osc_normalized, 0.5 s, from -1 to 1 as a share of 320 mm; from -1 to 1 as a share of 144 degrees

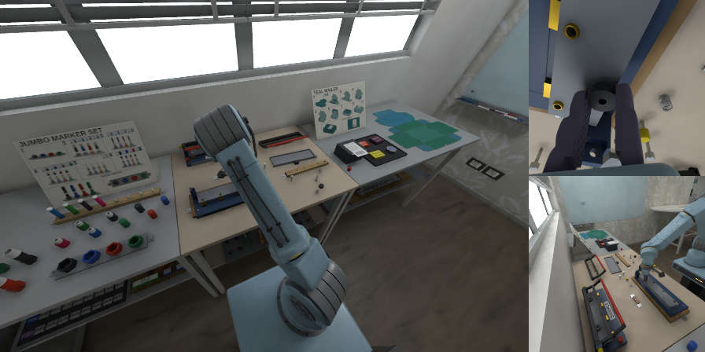R 588 27 64, 0 0 -100, 83 55 0, 23. Head -23 46. Camera 14 153 669, 64 -28 -72, -40 -92 0

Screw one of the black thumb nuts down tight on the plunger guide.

[-0.003, -0.036, 0.000, 0.000, 0.000, -0.415, 0.61, 0.000, 0.000]
